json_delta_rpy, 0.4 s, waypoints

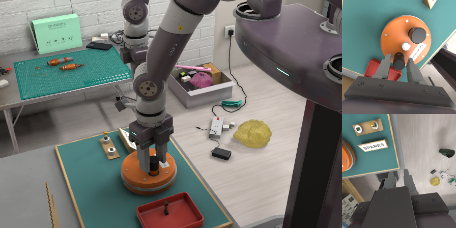R 391 -262 152, -1 0 -100, 1 -100 0, 26. L 459 17 95, 0 0 -100, -94 -34 0, 42. Base. Camera 717 758 755, -32 -77 -56, -92 39 -1

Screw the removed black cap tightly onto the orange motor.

{"right": {"position": {"x": -0.1, "y": -0.1, "z": 0.0}}, "left": {"position": {"x": 0.3, "y": -0.6, "z": -0.4}, "rotation": {"roll": 0.1, "pitch": 0.1, "yaw": 34.2}, "grip": 0.00}}
